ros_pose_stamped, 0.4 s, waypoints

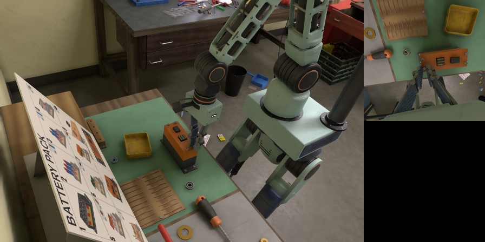R 353 -35 112, 1 0 -100, 11 -99 0, 14. Base. Camera 790 469 795, -44 -60 -67, -85 51 11
pose: {position: {x: 0.3528, y: -0.0349, z: 0.1123}, orientation: {x: 0.998, y: 0.057, z: 0.003, w: 0.000}}
gripper: {position: 0.0140}
base: {forward: 0.0000, left: 0.0000, turn_left: 0.000}

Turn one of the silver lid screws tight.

pose: {position: {x: 0.3525, y: -0.0348, z: 0.1143}, orientation: {x: 0.998, y: 0.060, z: 0.002, w: 0.000}}
gripper: {position: 0.0230}
base: {forward: -0.0002, left: 0.0001, turn_left: 0.000}
